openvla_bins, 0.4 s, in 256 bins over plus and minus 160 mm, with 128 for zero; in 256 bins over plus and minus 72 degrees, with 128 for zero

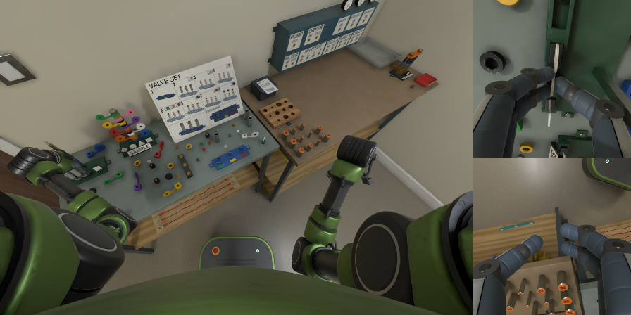R 391 70 693, 0 50 87, -93 33 -18, 20, tips 0 -19 145, 12 18 147, -12 18 147. L -681 69 794, 4 48 88, -50 -75 43, 0, tips 0 9 145, 12 -6 146, -12 -5 146. Base. Head 0 60. Camera 1551, 0 -50 -87

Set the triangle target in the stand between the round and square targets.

128 128 128 128 128 128 41 128 128 128 128 128 128 128 128 128 129 127 128 128 128 128 0 128 128 128 128 128 128 128 128 128 128 128 128 128 128
